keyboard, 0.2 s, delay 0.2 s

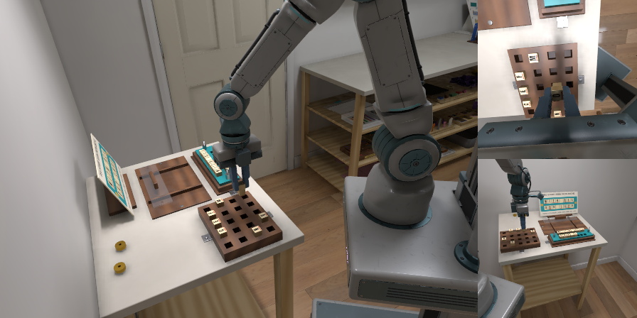R -38 499 718, 0 100 -1, 91 0 41, 18. Base. Camera 615, -4 51 86, 100 8 0

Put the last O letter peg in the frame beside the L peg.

> a14 w45 x18
